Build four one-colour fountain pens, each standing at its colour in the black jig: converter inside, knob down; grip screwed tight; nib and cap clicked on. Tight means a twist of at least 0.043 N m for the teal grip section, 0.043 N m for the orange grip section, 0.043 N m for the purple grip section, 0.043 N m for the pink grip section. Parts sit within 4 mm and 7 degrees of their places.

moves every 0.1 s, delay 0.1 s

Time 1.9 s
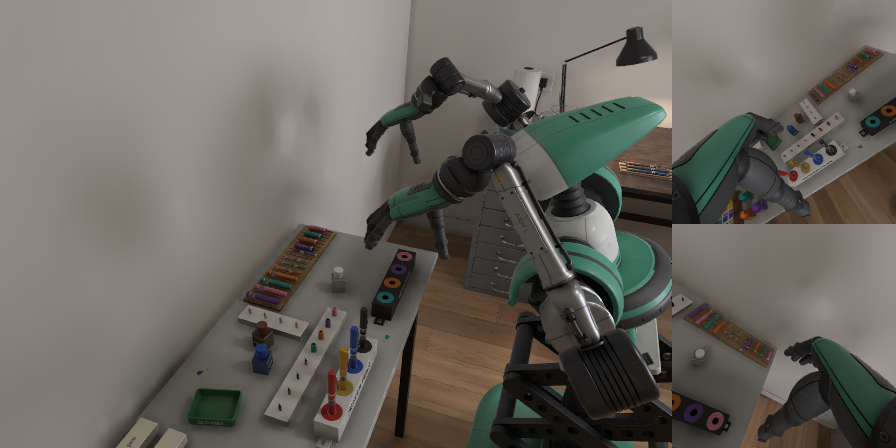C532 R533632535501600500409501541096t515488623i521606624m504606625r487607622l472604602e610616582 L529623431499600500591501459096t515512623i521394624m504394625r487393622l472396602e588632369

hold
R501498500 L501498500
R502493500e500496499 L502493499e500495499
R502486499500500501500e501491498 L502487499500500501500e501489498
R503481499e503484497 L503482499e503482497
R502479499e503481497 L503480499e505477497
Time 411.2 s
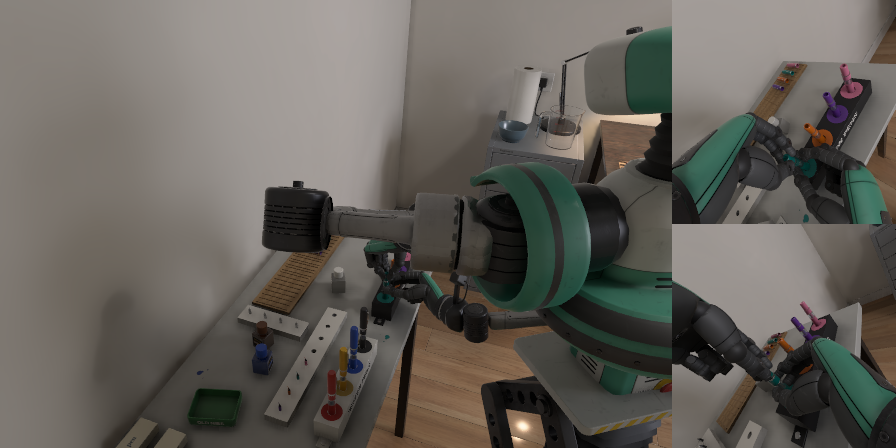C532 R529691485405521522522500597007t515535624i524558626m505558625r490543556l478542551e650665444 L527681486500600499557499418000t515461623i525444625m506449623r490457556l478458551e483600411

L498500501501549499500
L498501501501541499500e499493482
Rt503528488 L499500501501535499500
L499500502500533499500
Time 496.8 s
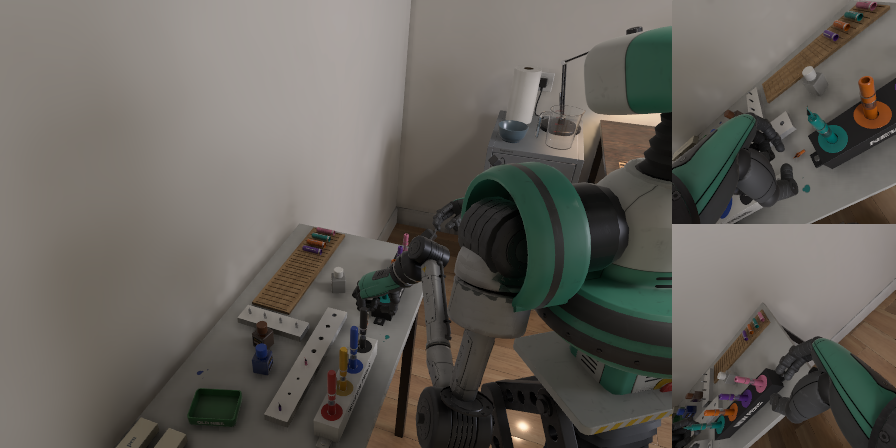C532 R569684540429529436448540576026t515526624i524568625m506567625r490540566l478539560e658630486 L521695470500600500594500465010t517471607i518437608m506456574r490460566l478461559e543666377

L498504500t500500499i500501500
L498504501t500497499i500502499m500500499r500499499l500500499
L498505501t500497500i500500501m500500501r500499500l500500501
L498505501t500498500i500502500m500499500l501500500
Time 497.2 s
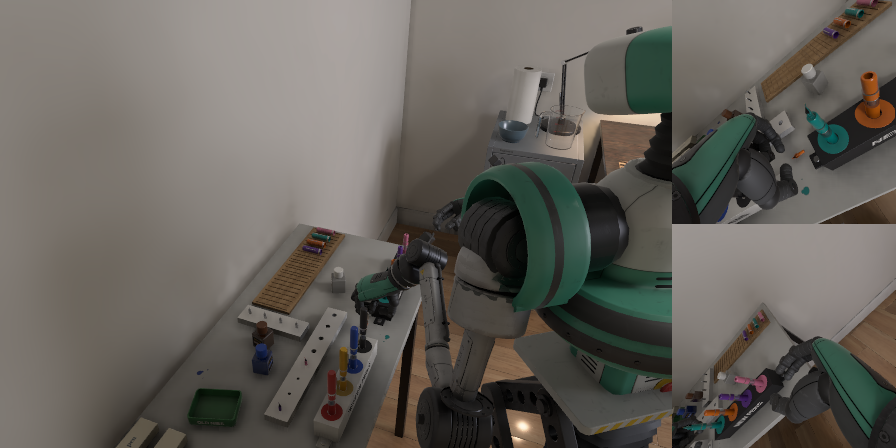C532 R569684540429529436448540576026t515526624i524568625m506567625r490540566l478539560e658630486 L520697470500600500594500465007t517470605i518439607m506457573r490460565l478461559e543666376

L498505500i500499501m500500501r500500501l500500501
L498504500
L498504500t500500501i500499500m500500501
L499503500
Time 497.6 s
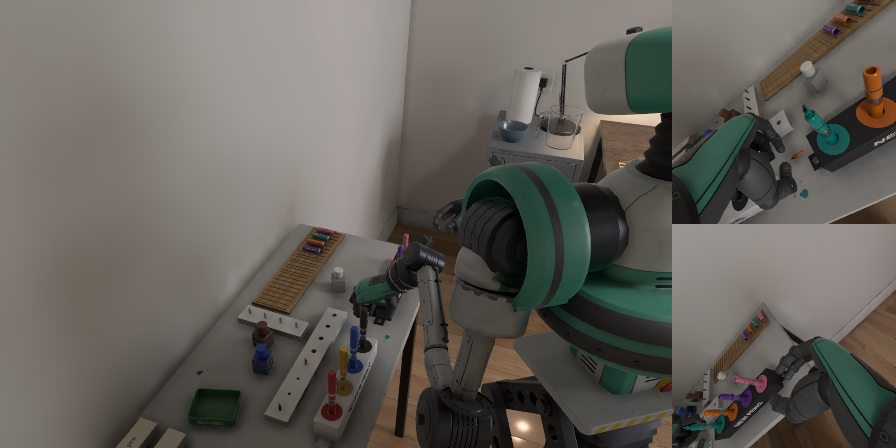C532 R569684540429529436448540576026t515526624i524568625m506567625r490540566l478539560e658630486 L519699470500600500594500465006t517469606i518438608m506457574r490460566l478461560e543666376

L500502500
L500501500
hold
hold
L499503500
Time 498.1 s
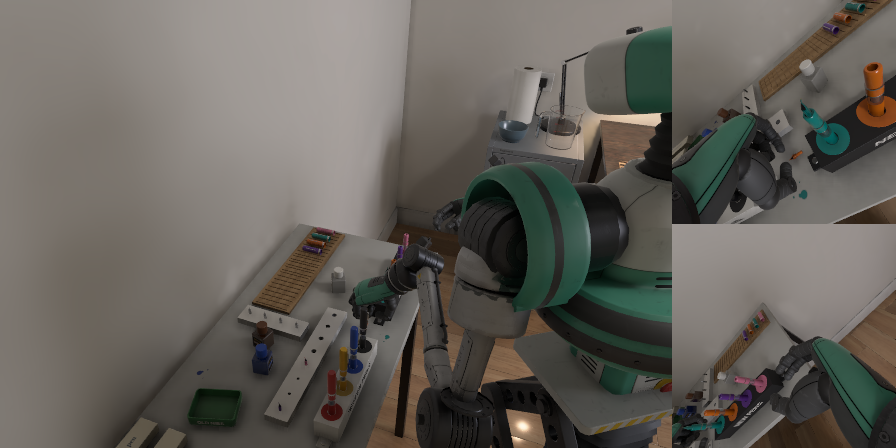C532 R569684540429529436448540576026t515526624i524568625m506567625r490540566l478539560e658630486 L519700470500600500594500465006t517468607i518438608m506457574r490460566l478461560e543666376

L497507500
L494512500
L492515500500499500500e496499498
L493516500
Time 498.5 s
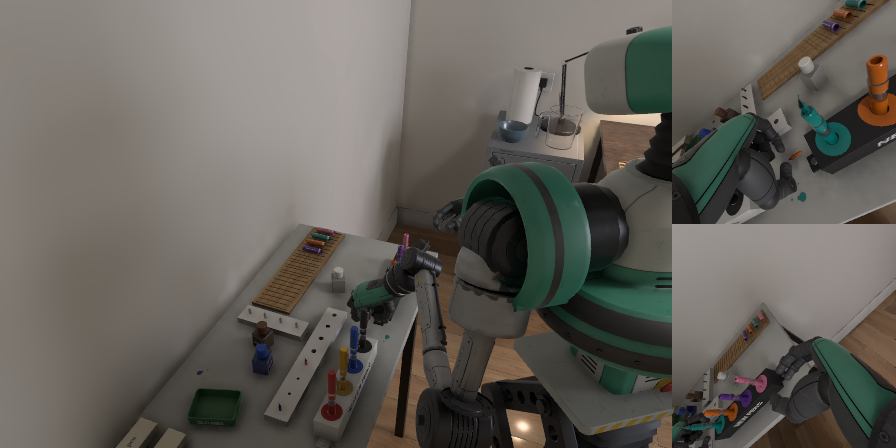C532 R569684540429529436448540576026t515526624i524568625m506567625r490540566l478539560e658630486 L517703470500600500594500465006t517468607i518438608m506457574r490460566l478461560e542666376

L495514500501499500500
L498512500
L500510500
L500506500
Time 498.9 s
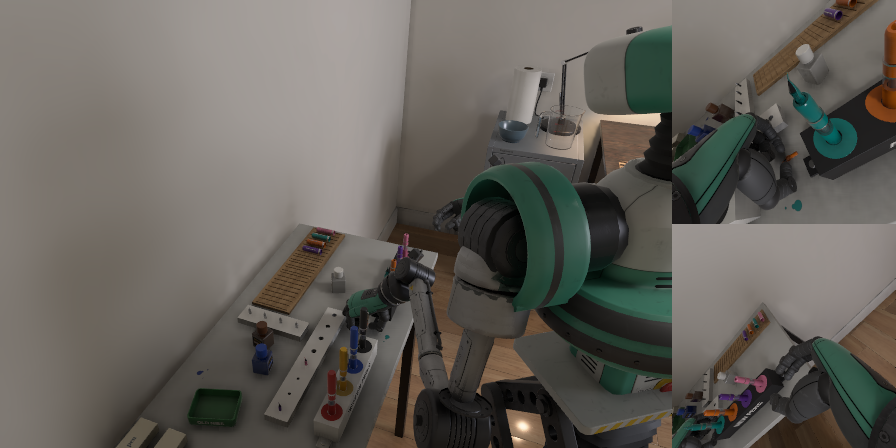C532 R569684540429529436448540576026t515526624i524568625m506567625r490540566l478539560e658630486 L515709470500600500594500466006t517468607i518438608m506457574r490460566l478461560e542665375

L500503500
hold
hold
Lt500495500i500504501
hold
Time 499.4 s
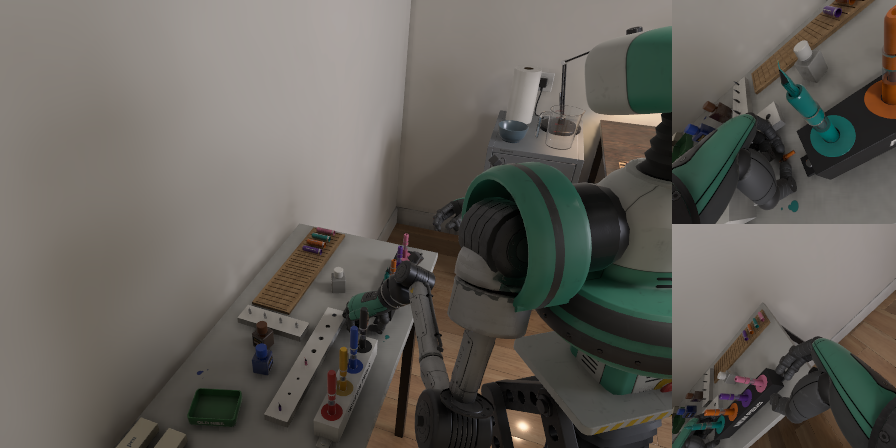C532 R569684540429529436448540576026t515526624i524568625m506567625r490540566l478539560e658630486 L515710471500600501594500466006t517468606i518438607m506457574r490460566l478461560e542665375

Li500505501
L501503499i501505500
Li500505500
Lt500499500i500505500
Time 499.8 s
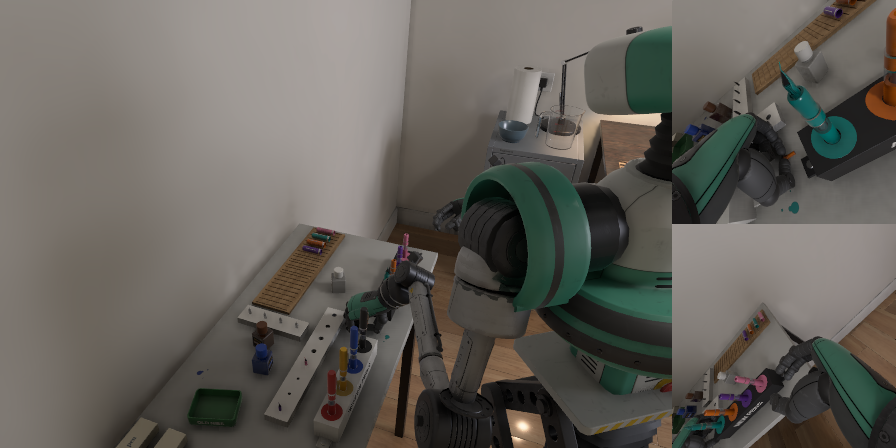C532 R569684540429529436448540576026t515526624i524568625m506567625r490540566l478539560e658630486 L515710471500600501594501466000t517463606i519444607m506457574r490460566l478461560e542665375

Lt500501500
Lt501500499i500501500m500500499
Lt501498498i500502499m500500497r500500497l501500497
hold
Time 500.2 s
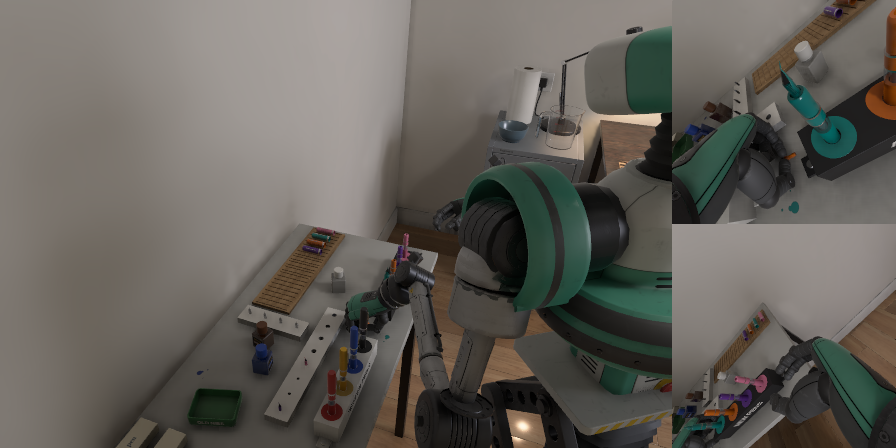C532 R569684540429529436448540576026t515526624i524568625m506567625r490540566l478539560e658630486 L515710471500600501594501466000t517464606i519446607m506457574r490460566l478461559e542665375

L501502500499500500500t500496498i500503499m500500497r500500497
Lt500497499m500500497r500500497l501499497
Lm500500497
L501502499m500500497r500500497
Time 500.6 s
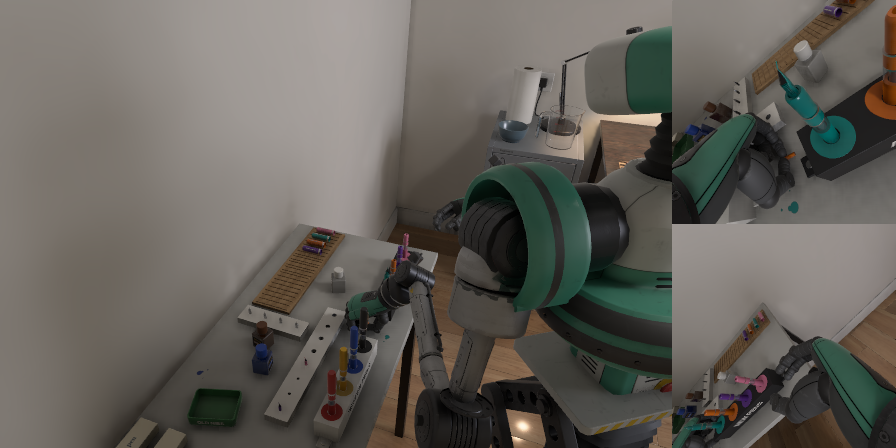C532 R569684540429529436448540576026t515526624i524568625m506567625r490540566l478539560e658630486 L515711471499600500594501466000t517463605i519446607m507456570r490460562l479460555e542665376

Lm500500497r500500497l500500498
hold
Lm500500497r500499498l500499498
hold
hold
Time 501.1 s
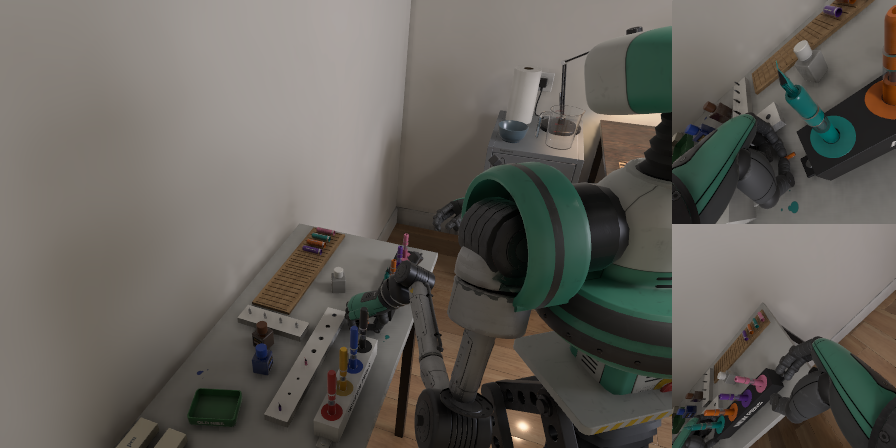C532 R569684540429529436448540576026t515526624i524568625m506567625r490540566l478539560e658630486 L515711471500600500594501466000t517463605i519446607m507456565r490459558l479460552e542665376

L501501499m500499499r499499499
L501499499
L501496499
L501493500
L500491500
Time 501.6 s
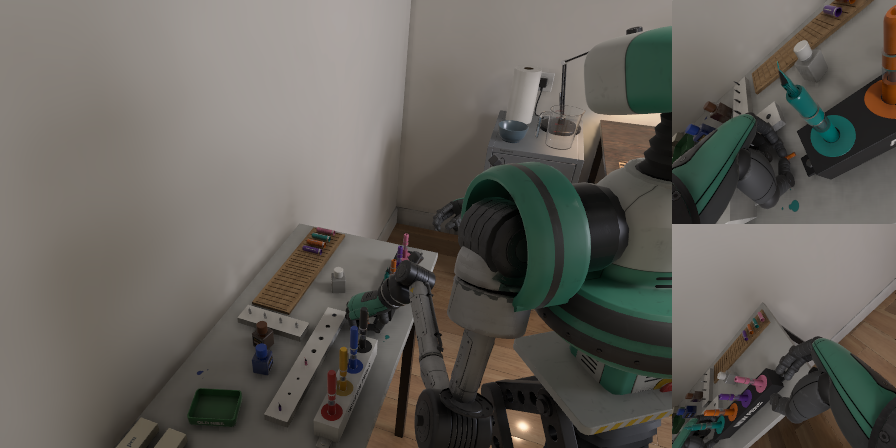C532 R569684540429529436448540576026t515526624i524568625m506567625r490540566l478539560e658630486 L515710470500600500594500466000t517463606i519446607m507455564r490458558l479459552e542665375

L500490500
L500490500
L500491500
L500490500
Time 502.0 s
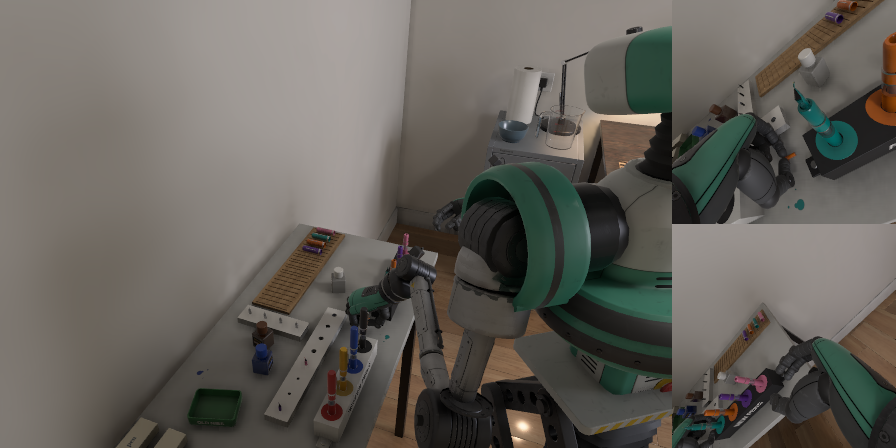C532 R569684540429529436448540576026t515526624i524568625m506567625r490540566l478539560e658630486 L515706470500600500594500466000t517463606i519446607m507455564r490458558l479459552e542666376

L500490500
L500491500
L500493500
L500495500
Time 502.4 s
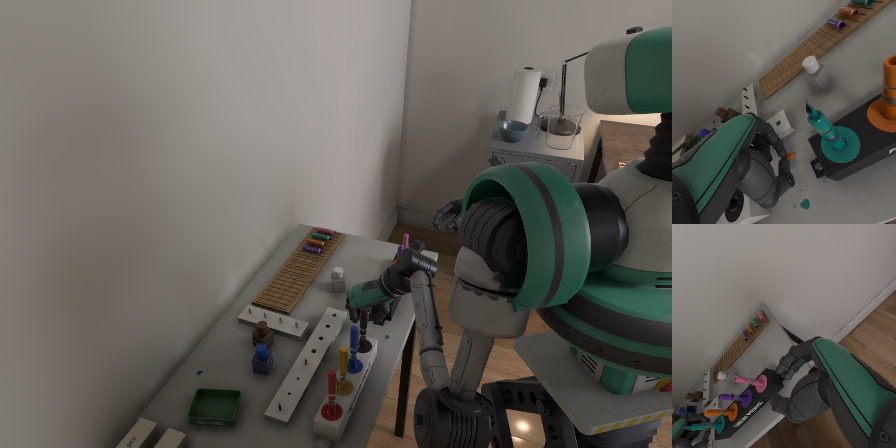C532 R569684540429529436448540576026t515526624i524568625m506567625r490540566l478539560e658630486 L515702470500600500594500466000t517463606i519446607m507455564r490458558l479459552e542666376

L500497500
hold
hold
hold
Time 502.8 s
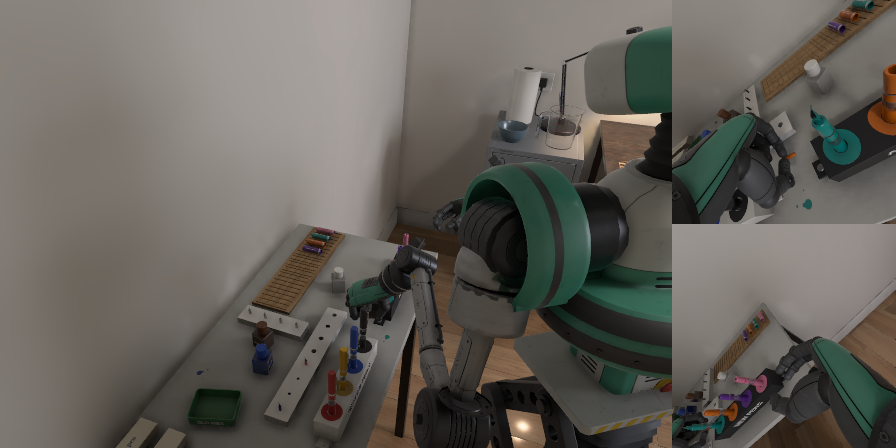C532 R569684540429529436448540576026t515526624i524568625m506567625r490540566l478539560e658630486 L515701470500600500594500466000t517463606i519446607m507455564r490458558l479459552e542666376

L501496501499502502500
L502490502498505506500
L503481504496509511500e485498502
L505474505495513515500
L506470507494516518500
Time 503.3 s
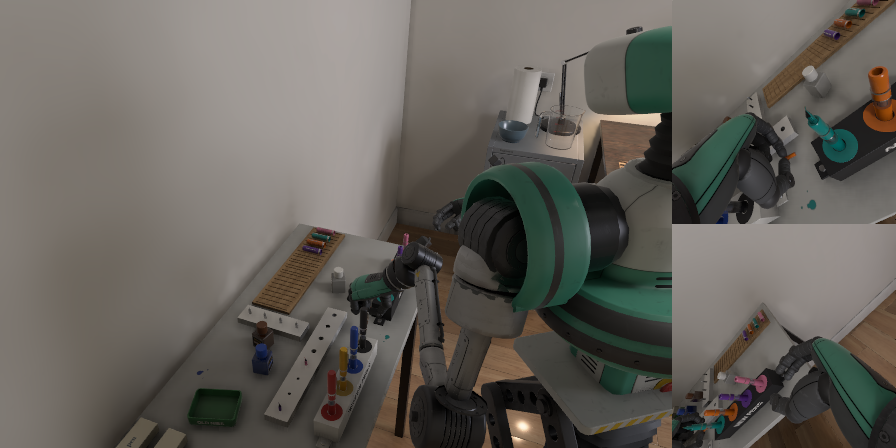C532 R569684540429529436448540576026t515526624i524568625m506567625r490540566l478539560e658630486 L516697471491600498591507459000t517463606i519446607m507455564r490458558l479459552e539665377

L507470508493517519500
L507471508493516519500
L507473508493516519500
L507475510494517520500
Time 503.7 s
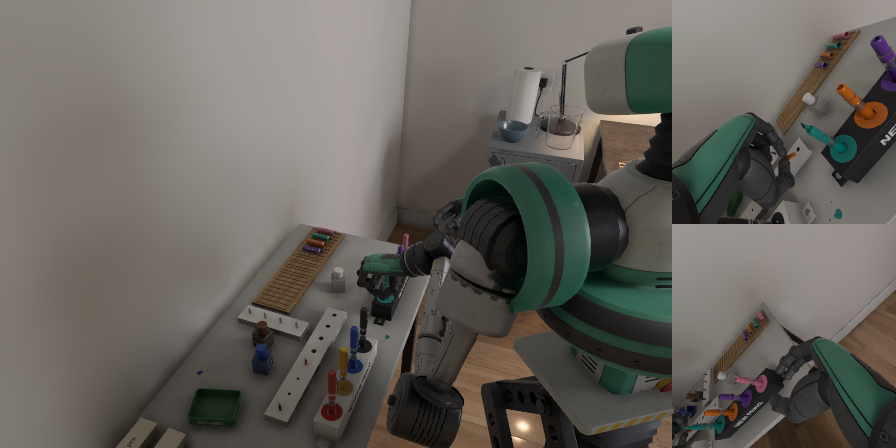C532 R569684540429529436448540576026t515526624i524568625m506567625r490540566l478539560e658630486 L517685474464593494575525439000t517463606i519446607m507455564r490458558l479459552e531664380

L508477511494517520500
L508480511493517519500
L508481511493517519500
L508483512493517519500e481491508
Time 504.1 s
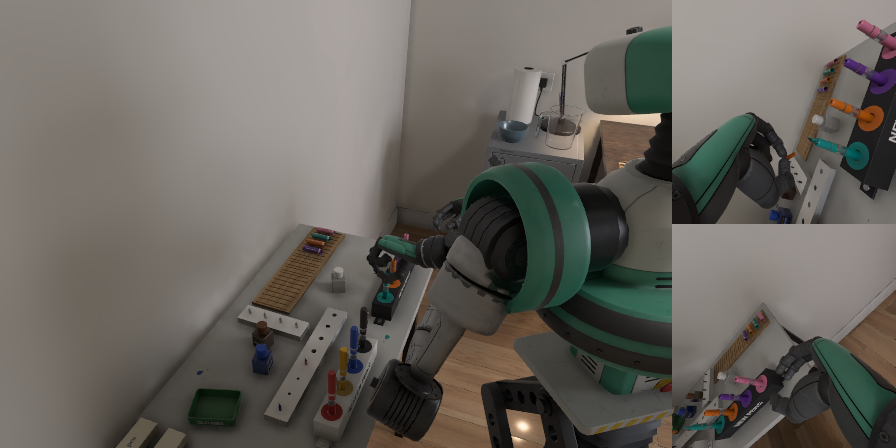C532 R569684540429529436448540576026t515526624i524568625m506567625r490540566l478539560e658630486 L520674478438579499549537421000t517463606i519446607m507455564r490458558l479459552e524662384

L509485512493517520500e481491508
L508488513494517520500e482491506
L508491513494516519500e484491505
L508493513494516519500
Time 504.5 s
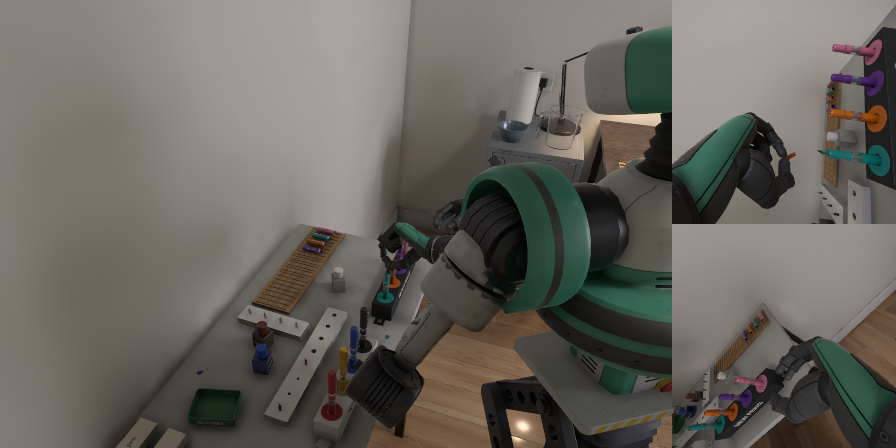C532 R569684540429529436448540576026t515526624i524568625m506567625r490540566l478539560e658630486 L523667484419558510517539410000t517463606i519446607m507455564r490458558l479459552e517658387

L508494513493517519500
L508498513493517519500
L507500513494517519500
L507504513494517519500
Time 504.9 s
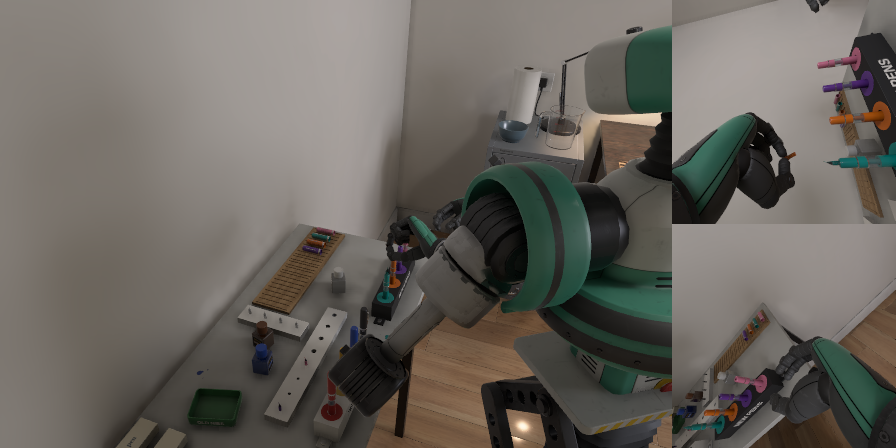C532 R569684540429529436448540576026t515526624i524568625m506567625r490540566l478539560e658630486 L526664490410535526485531406000t517463606i519446607m507455564r490458558l479459552e511654389

L507506513493516519500
L507512513493516518500
L506517513494516518500
L505520511495514515500
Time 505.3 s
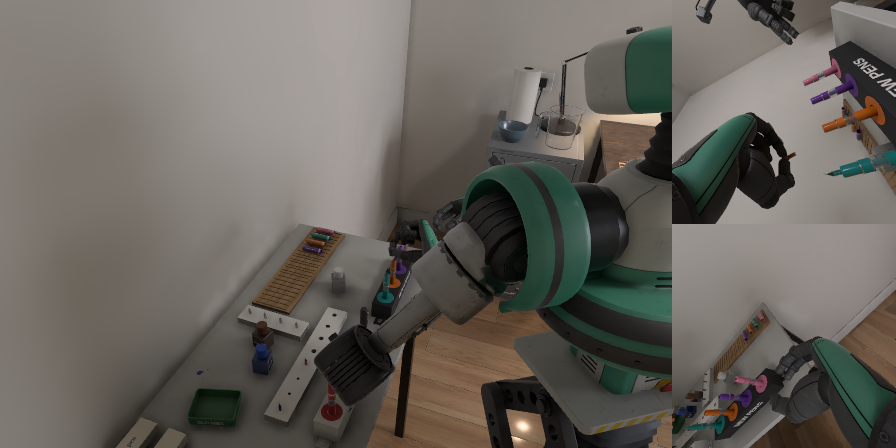C532 R569684540429529436448540576026t515526624i524568625m506567625r490540566l478539560e658630486 L529666496411513545457515411000t517463606i519446607m507455564r490458558l479459552e505650390

L504520508496511512500
L502515505497507507500
L501509502498504503500
hold
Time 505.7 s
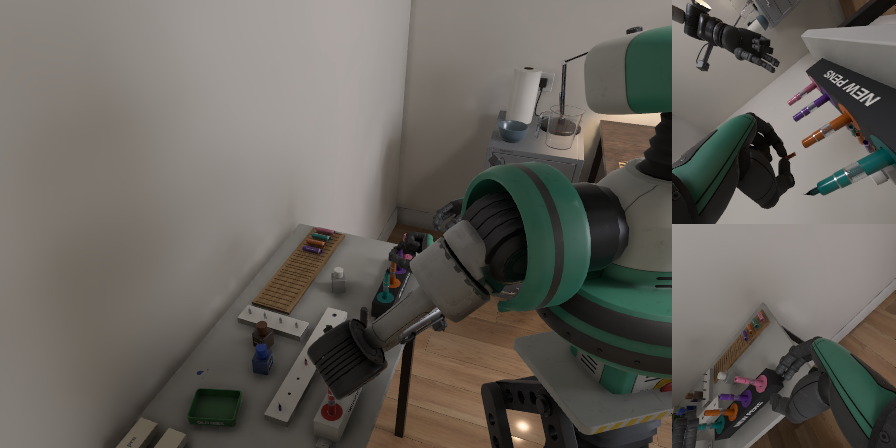C532 R569684540429529436448540576026t515526624i524568625m506567625r490540566l478539560e658630486 L531673500418500558442501418000t517463606i519446607m507455564r490458558l479459552e503648391

L500501500500500500500
hold
hold
L501500500t501498500i501503498
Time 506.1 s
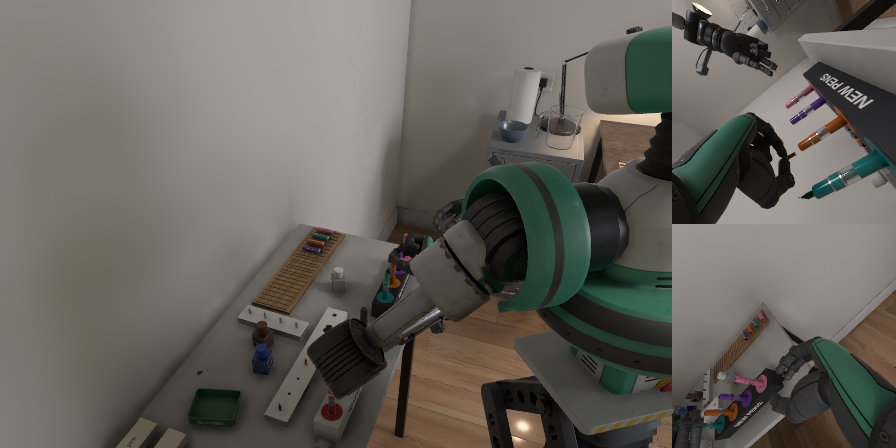C532 R569684540429529436448540576026t515526624i524568625m506567625r490540566l478539560e658630486 L531674500419500559441500419000t517463606i519446607m507455564r490458558l479459552e503648391

L501502501
L501503501
L501504502
L501504501
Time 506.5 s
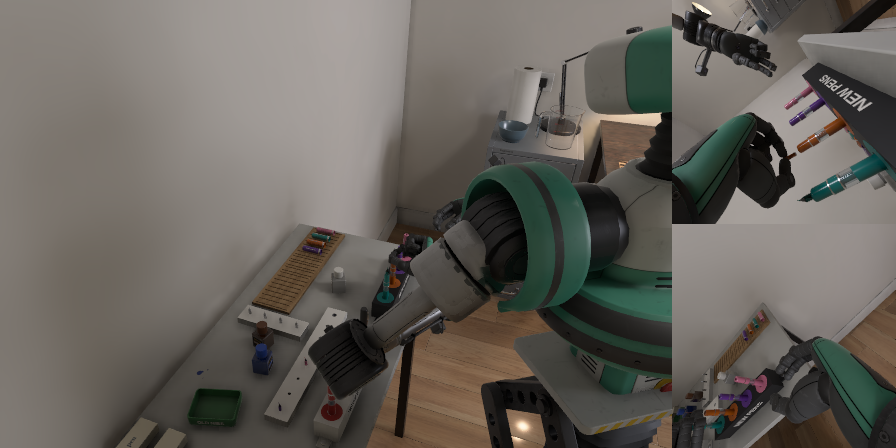C532 R569684540429529436448540576026t515526624i524568625m506567625r490540566l478539560e658630486 L532675501419500559441500419000t518463606i519447607m507455564r490458558l479459552e504648391

L500505500
L500505500
L500505500
L500504500
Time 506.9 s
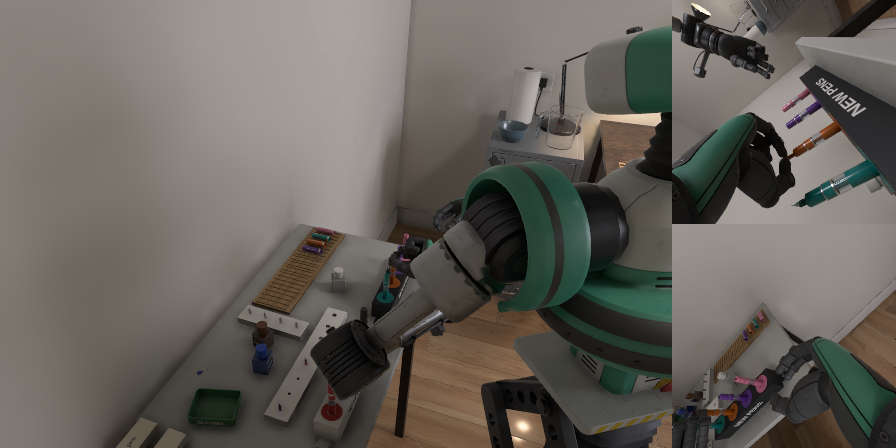C532 R569684540429529436448540576026t515526624i524568625m506567625r490540566l478539560e658630486 L532677501419500559441500419000t518463606i519447607m507455564r490458558l479459552e505649391

hold
hold
L501500500
hold
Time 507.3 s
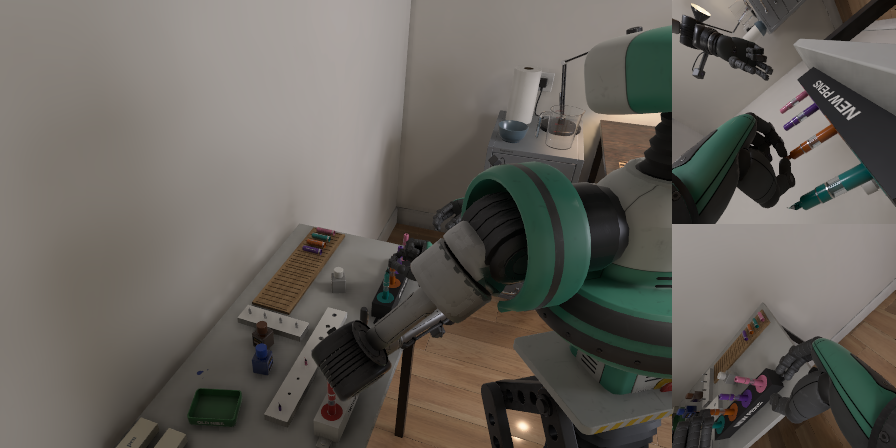C532 R569684540429529436448540576026t515526624i524568625m506567625r490540566l478539560e658630486 L532678501419500559441500419000t518463606i519447607m507455564r490458558l479459552e505649391

hold
Lt500496498i500504498
Lt500497499i500503499
Lt500499500i500501500
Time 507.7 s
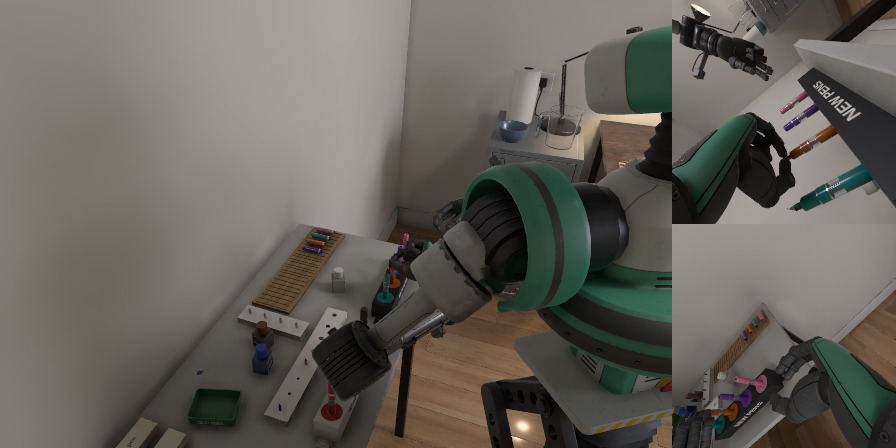C532 R569684540429529436448540576026t515526624i524568625m506567625r490540566l478539560e658630486 L532678501419500559441500419000t518463607i519447607m507455564r490458558l479459552e505650391

Lt500501500i500499500
Lt500502500i500498500
Lt500503500i500497500
Lt500504500i500494500m500500502r500501502l500501501
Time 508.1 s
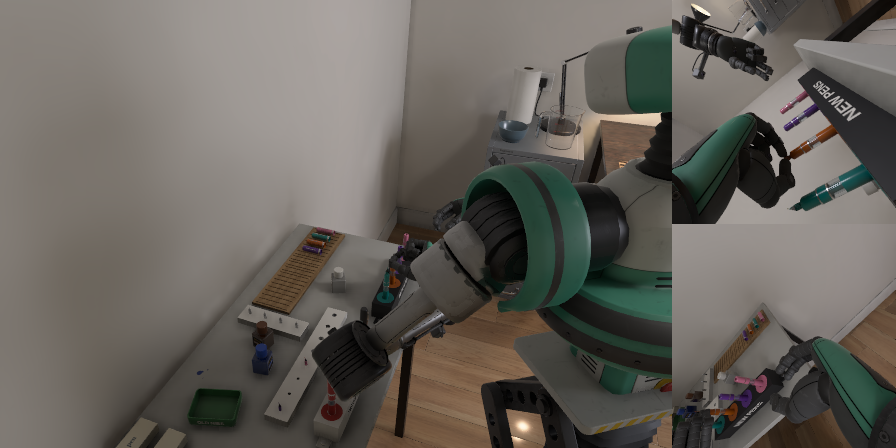C532 R569684540429529436448540576026t515526624i524568625m506567625r490540566l478539560e658630486 L532678501419500559441500419000t518464607i519446607m507455564r490458558l479459552e505650391

Lt500504500i499493500m500501505r500500503l500501504
Lm500500506r500501504l500501503
Lm500500506
Lm499500505r500500502l500500502
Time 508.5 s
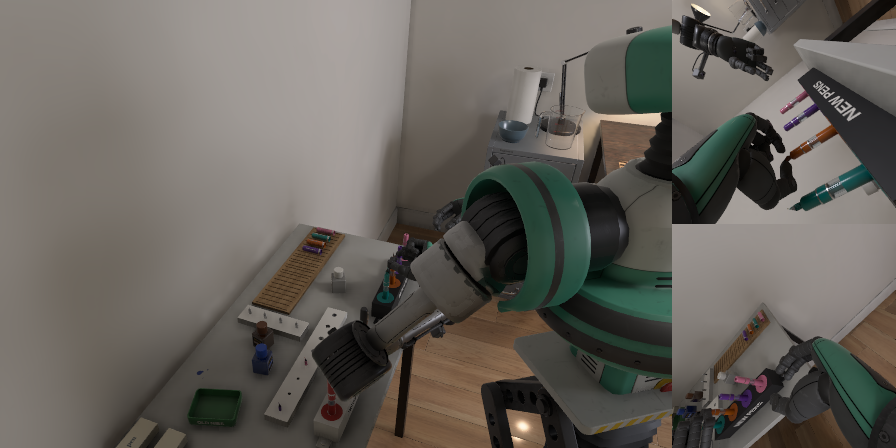C532 R569684540429529436448540576026t515526624i524568625m506567625r490540566l478539560e658630486 L532678501419500559441500419006t518468607i518439607m507456568r490459561l478460555e505650391

Lr500500502
Lr500500502
L500499499m500500501r500500502l501500502
L500497499r500500502
